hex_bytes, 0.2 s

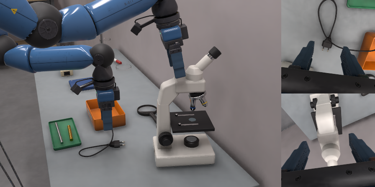R 93 308 864, 20 98 1, -6 0 100, 88. L -126 509 922, -1 100 1, -21 -1 98, 60. Base. Camera 1411, -1 41 91, 100 3 0

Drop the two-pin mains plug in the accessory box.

8008008008008008001078047B77FC8177E977E5D4800800800
